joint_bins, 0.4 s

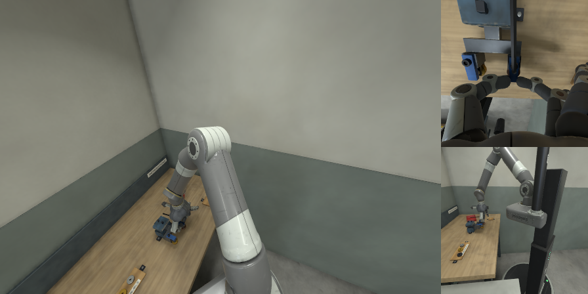R joints 7 40 21 117 -37 32 76, 521 89 100, 0 0 -100, 65 -76 0, 10, tips 0 -20 158, 30 120 161, 0 14 160, -30 116 165. Torso joints 898. Base. Camera 18 115 936, 73 -39 -56, -47 -88 0

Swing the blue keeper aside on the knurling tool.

130 126 129 129 128 130 125 0 128 128 128 128 119 134 128 128 129 128 123 132 128 128 128 128
